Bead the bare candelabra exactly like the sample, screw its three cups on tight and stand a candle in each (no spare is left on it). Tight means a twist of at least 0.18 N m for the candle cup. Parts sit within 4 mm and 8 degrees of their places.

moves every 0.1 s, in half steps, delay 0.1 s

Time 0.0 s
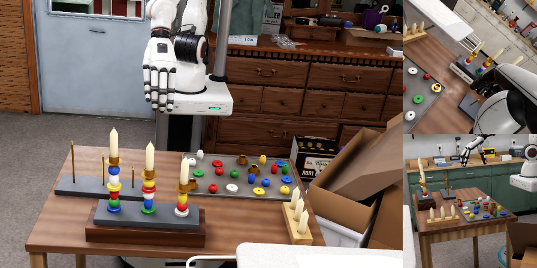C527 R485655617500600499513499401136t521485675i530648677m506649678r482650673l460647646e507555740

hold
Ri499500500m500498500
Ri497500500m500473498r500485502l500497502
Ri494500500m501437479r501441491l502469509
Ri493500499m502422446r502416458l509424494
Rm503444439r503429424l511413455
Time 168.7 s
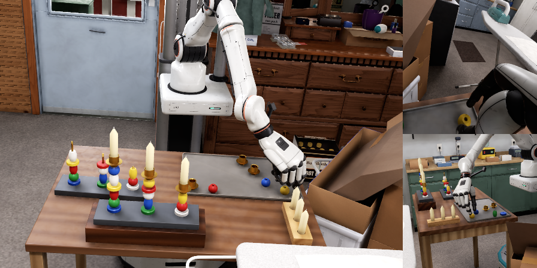C527 R591707582515597518579499438023t521536676i522598678m509562605r486557594l470555584e524581661

hold
R498498500
hold
R496498500
hold
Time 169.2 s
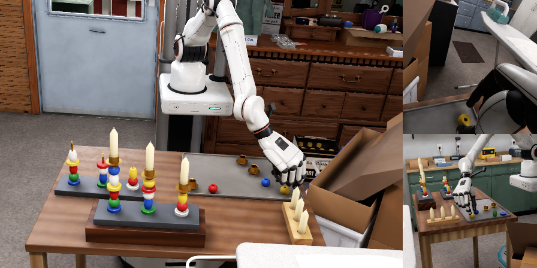C527 R591707582516597518578498438023t521536676i522598678m509562605r486557594l470555584e523581661

R496498500
hold
hold
hold
R498512500
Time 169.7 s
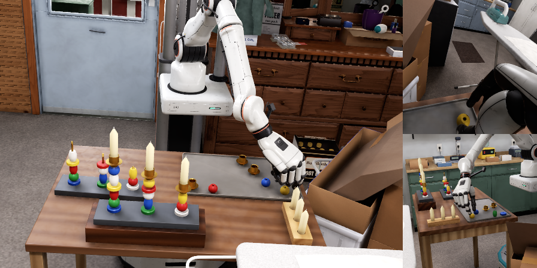C527 R591707581516597518578498438023t521536676i522598678m509562605r486557594l470555584e523581660

R496528500500500498500
R496532502
R498524502
R500512502
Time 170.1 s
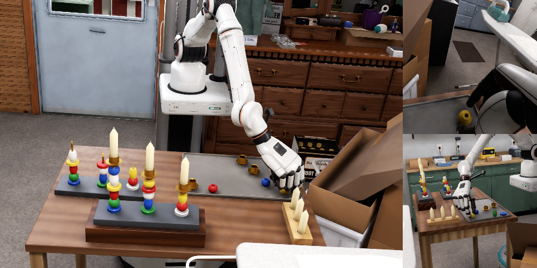C527 R590713581517597518578498438023t521536676i522598678m509562605r486557594l470555584e524585657

hold
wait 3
Rt500502500i500497500
Rt500505500i500495500
hold
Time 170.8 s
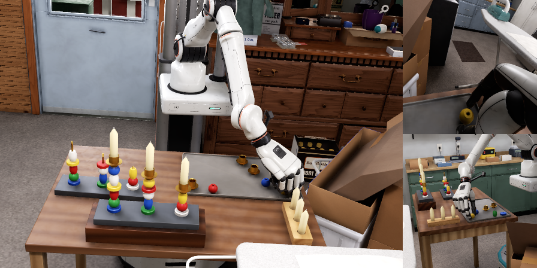C527 R590714581517597518578498438020t522537676i522596678m509562605r486557594l470555584e524585657

Rt500504500i500495500
Rt500504500i500495500
Ri500495500
Rt499504500i500495500
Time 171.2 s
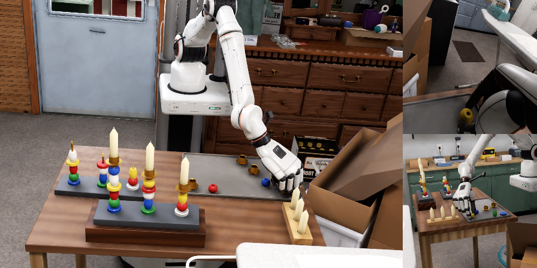C527 R590714581517597518578498438013t522542677i522591678m509562605r486557594l470555584e524585657

Rt500501499i500497499
Rt500506498i501493498m500500497r500500497l500501498
Rt501510497i501490497m500499495r500500496l501500496
R496494502t501511497r500500496l501501496
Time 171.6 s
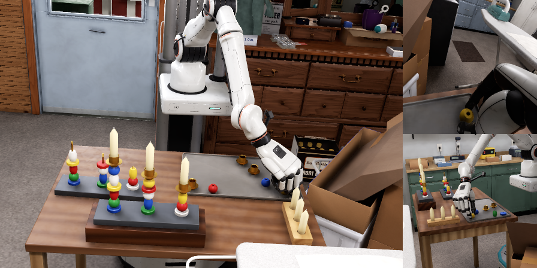C527 R590714581517597518578498438011t521543676i522589678m509562603r486557592l470556582e524585657

R486476500i501490497m500500495r500500496l501501496
R470458497t501511498m500500495r500500496l501501496
R440454493r500500496
R409464490500500500500m500500496r500501496l500501497
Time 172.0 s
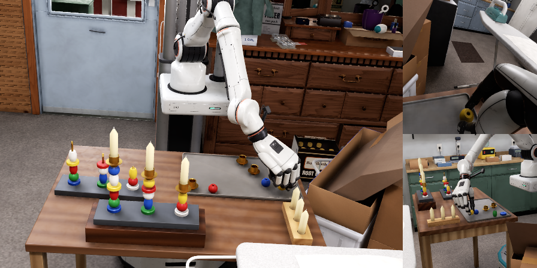C527 R581706580517597517578497438011t522543676i522588678m509562597r486557586l470557577e520580660

R393470488m500500496r500501496l500501497
R391474486
R393478488m500500496r499501496l500501497
R389476487
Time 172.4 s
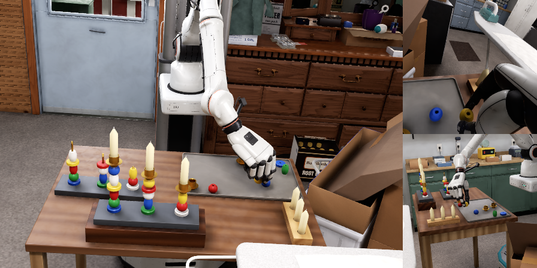C527 R561701577518597516578496438011t522543676i522588678m510562593r486558583l470558574e509577662

R391476488m500501497r499501498
R393478486m500502498r500502498l500501499
R391478486
R391476488
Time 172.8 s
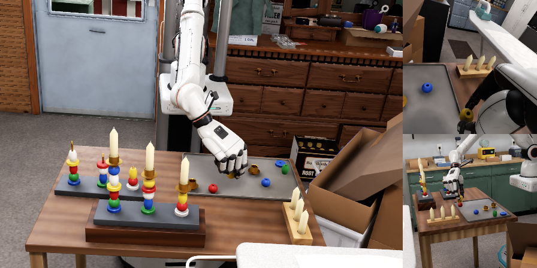C527 R534696574518597516578496438012t522543676i522589678m510564589r486560580l469560572e499575662

R391476488
R393478488
R393478488
R391476488
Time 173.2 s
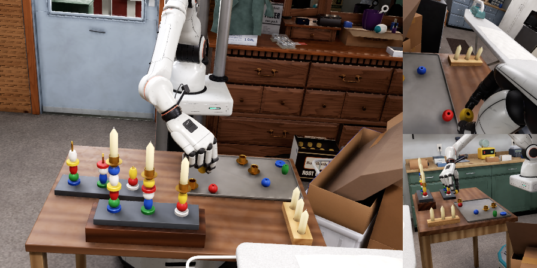C527 R514692571518597516578496438012t522543676i522589678m510564589r486560580l469560572e489577662

R391476486
R393478486
R393478488
R393478488
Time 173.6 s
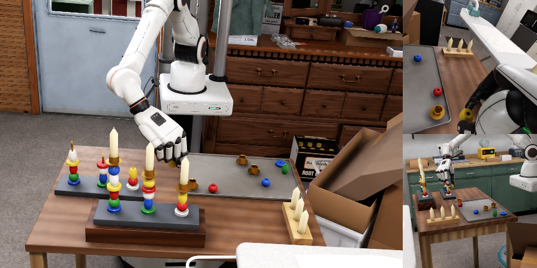C527 R487686568517597517578497438012t522543676i522589678m510564589r486560580l469560572e479581661

R393478488
R393478488
R393478488
R395478488
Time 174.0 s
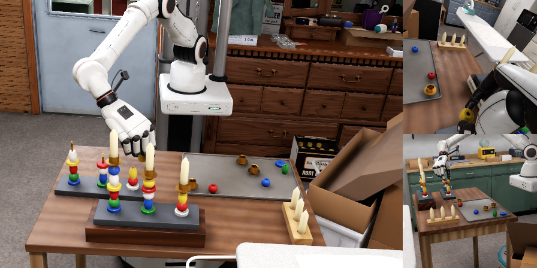C527 R466682565517597517578497438012t522543676i522589678m510564589r486560580l469560572e469588658

R395478488
R401478489
R421484491
R444488494
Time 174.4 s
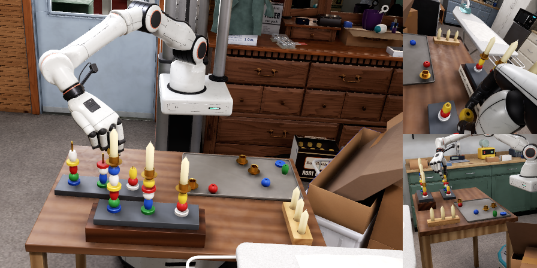C527 R443677562517597517578497438012t522543676i522589678m510564589r486560580l469560572e458602655

R472494497
hold
hold
hold
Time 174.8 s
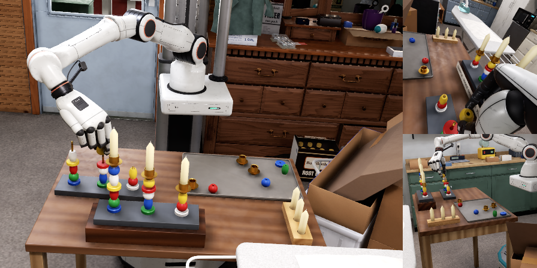C527 R441677562517597517579497438012t522543676i522589678m510564589r486560580l469560572e456606654

hold
hold
R504496502
R506496505
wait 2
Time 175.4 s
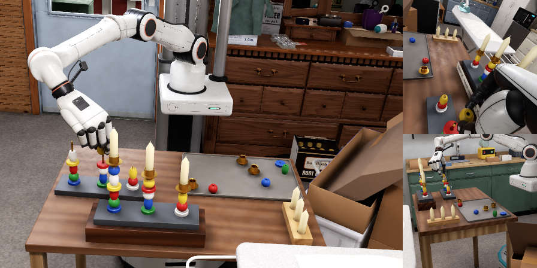C527 R441677562517597517579497438012t522543676i522589678m510564589r486560580l469560572e457605654

hold
R501500512
R499502522502500500500
R497500524t500510497r499501500
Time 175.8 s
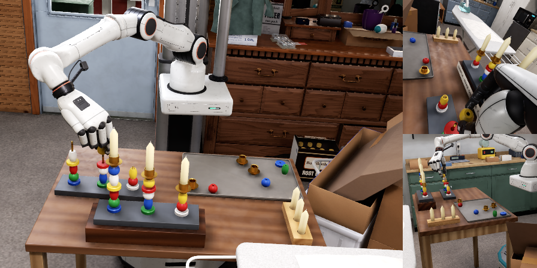C527 R441677564517597517579497438012t522543676i522589678m510564589r486560580l469560572e457603655

R499502522
R500504514
R501508506502500502500
R500508502
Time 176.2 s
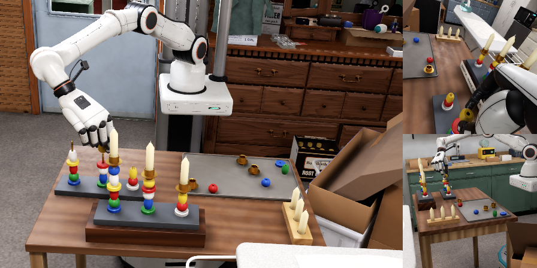C527 R441679567516597518578498438012t522543676i522588678m510564589r485561580l469560572e457600656

R502508502
R502508502
R502508502
hold
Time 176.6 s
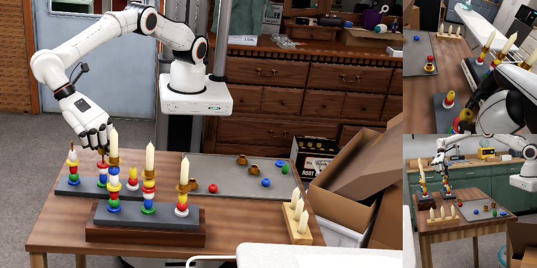C527 R441681567516597519579499438012t522543676i522588678m510564589r485561580l469560572e457601656

hold
hold
R502514502
R502528502
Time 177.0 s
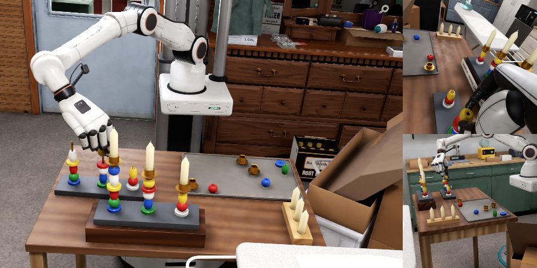C527 R441681567516597518579499438012t522543676i522588678m510564589r485561580l469560572e457601656

R502532502
R502524502498500500500
R502512502
hold
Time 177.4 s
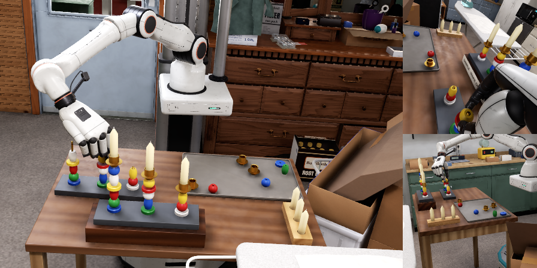C527 R441688567516597518579498438012t522543676i522588678m510564589r485561580l469560572e456603655

hold
R502496502t499508498i501492498
R502494502t500503499i501497499
Rt500499500i500501500
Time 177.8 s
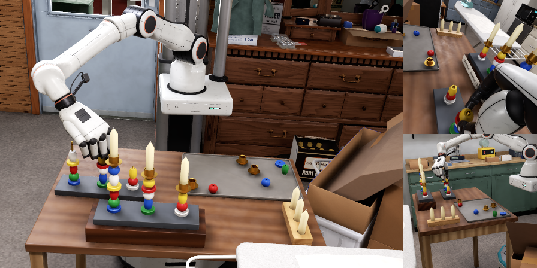C527 R441688567516597518578498438013t521543676i522589678m510564589r485561580l469560572e456603655

R502492502i500501500
R502474502t500498500i499502500
R508454503t500498500i499502500
R535446508t500494500i500506500m500499502r500499502l500499502
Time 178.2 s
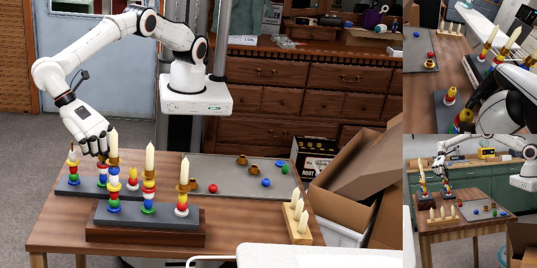C527 R441683567516597518578498438016t521541676i521591678m510564589r485561580l469560572e457600656

R567454514t500496500m499501505r500498506
R589478518498500502500t500497500m499498509r500498505l501497507
R598504521m500499505r500498509l502496506
R600516521m500498509l501498507
